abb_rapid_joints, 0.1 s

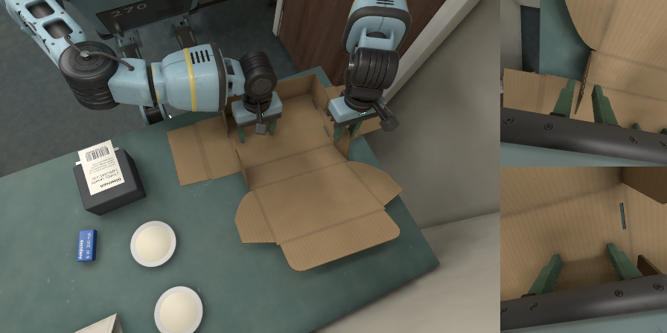R joints 127 -12 -98 68 -95 83 -93, 527 134 16, 19 -2 -98, -11 -99 0, 70. L joints 129 47 -91 82 -92 84 -150, 636 317 79, 19 -2 -98, -10 -100 0, 27. Torso joints 304. Base. Camera 820 -53 738, -28 18 -94, 41 91 5
T_ROB_R: MoveAbsJ [127.0,-11.6,-97.8,67.9,-94.8,82.6,-93.4], vmax, fine, tool0;
T_ROB_R: g_MoveTo 70.2;
T_ROB_L: MoveAbsJ [129.2,46.6,-91.0,81.6,-91.9,84.3,-150.4], vmax, fine, tool0;
T_ROB_L: g_MoveTo 27.5;
Set_torso [303.6];
Set_base [0.0,0.0,0.0];

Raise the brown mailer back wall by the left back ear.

T_ROB_R: MoveAbsJ [125.8,-11.6,-98.5,67.7,-95.3,81.4,-93.4], vmax, fine, tool0;
T_ROB_L: MoveAbsJ [129.2,46.5,-90.9,81.4,-92.0,84.2,-150.6], vmax, fine, tool0;
T_ROB_L: g_MoveTo 23.5;
Set_base [0.0,-0.1,0.0];
